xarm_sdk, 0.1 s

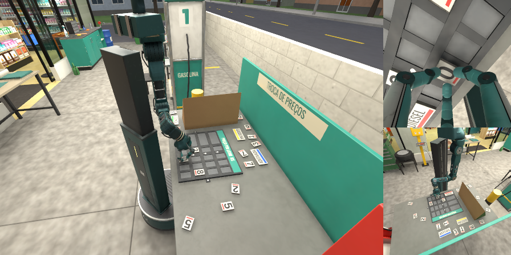R -20 -277 34, 0 0 -100, -75 66 0, 27, tips 0 -22 152, 19 11 152, -19 11 152. Base. Camera -539 -822 819, 59 54 -60, 66 -75 -2
arm.set_servo_cartesian([-20.5, -277.0, 33.6, 180.0, -0.3, -131.0])
arm.set_gripper_position(156)
arm.move_thumb(0.0, -21.9, 152.2)
arm.move_index(18.8, 10.9, 152.0)
arm.move_middle(-19.0, 11.0, 152.1)
base.move(0.0, 0.0, 0.0)

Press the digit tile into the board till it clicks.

arm.set_servo_cartesian([-20.5, -277.0, 32.0, 180.0, -0.3, -131.0])
arm.set_gripper_position(109)
arm.move_thumb(0.0, -19.7, 151.2)
arm.move_index(15.9, 9.2, 150.9)
arm.move_middle(-14.9, 8.9, 151.0)
